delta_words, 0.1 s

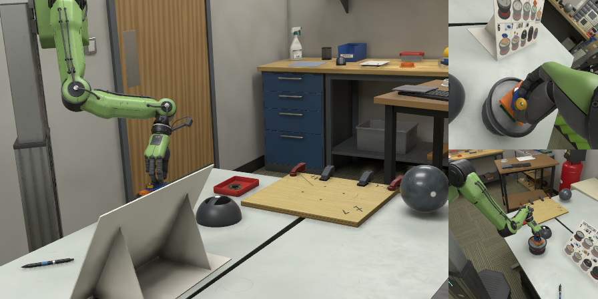R -229 562 1826, -1 100 3, -29 2 -96, 31, tips 15 24 124, 24 69 125, 6 69 125, -10 40 65. Base. Camera 1446, -1 25 97, 100 5 0

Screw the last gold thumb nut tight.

R right 0 tipaway 2 ccw 27 tipright 1 open 1t500500500i500500500m500500500r500500501 B500500500
